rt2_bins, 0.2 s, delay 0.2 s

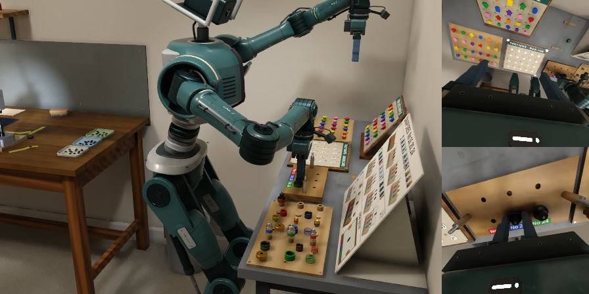R 370 -116 31, 0 0 -100, -2 -100 0, 26. L 501 226 343, 0 0 -100, 0 -100 0, 110. Base. Camera 500 -1527 655, -25 90 -36, 97 26 -1

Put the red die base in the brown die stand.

0 128 128 132 128 128 128 163 128 128 128 128 128 128 0 128 128 128
